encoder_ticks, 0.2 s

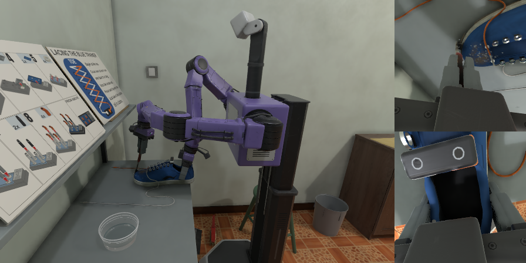R joints 137 -8 39 130 -90 -34 138, 348 -44 42, 28 0 -96, -2 -100 -1, 73. L joints 93 -1 86 66 -63 -102 -27, 551 -79 146, 16 2 -99, -80 58 -12, 9. Torso joints 738. Base. Camera 321 885 567, -4 -95 -31, -100 4 2
3608,1956,2489,3530,1021,1667,3617,73,3104,2039,3025,2799,1335,886,1746,9,738,0,0,2048

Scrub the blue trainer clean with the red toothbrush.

3595,1950,2480,3519,1018,1668,3610,63,3077,2000,3063,2746,1405,806,1596,0,739,0,0,2048
